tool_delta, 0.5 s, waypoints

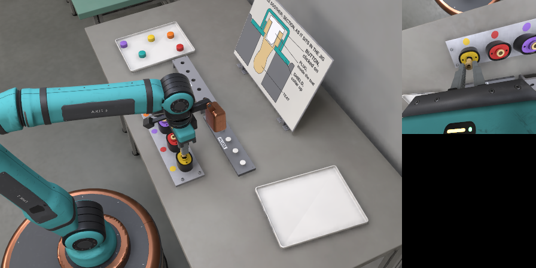R -93 1057 810, 1 100 -1, -41 1 91, 17. Camera 2003, -3 78 63, 100 4 0

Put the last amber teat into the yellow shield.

R501500515499500500483
